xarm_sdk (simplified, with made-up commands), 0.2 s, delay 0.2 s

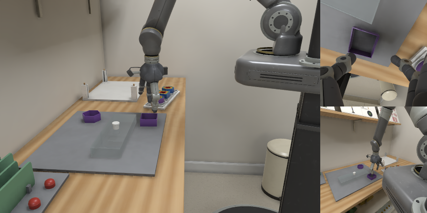R 514 65 93, 4 -4 -100, 65 -76 5, 79, tips 0 -52 176, 30 119 162, 0 50 178, -30 123 158. Camera -11 1010 472, 43 -83 -35, -89 -46 -1
arm.set_servo_cartesian([513.5, 64.5, 93.2, 176.9, 0.0, 40.3])
arm.set_gripper_position(441)
arm.move_thumb(0.0, -52.1, 175.6)
arm.move_index(30.3, 118.8, 162.1)
arm.move_middle(0.0, 50.2, 178.0)
arm.move_ring(-30.3, 123.4, 158.2)

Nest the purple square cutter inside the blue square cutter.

arm.set_servo_cartesian([501.6, 93.3, 80.6, 176.8, 0.0, 26.1])
arm.set_gripper_position(446)
arm.move_thumb(0.0, -53.0, 175.6)
arm.move_index(30.3, 124.2, 156.6)
arm.move_middle(0.0, 50.5, 178.1)
arm.move_ring(-30.3, 125.6, 156.4)
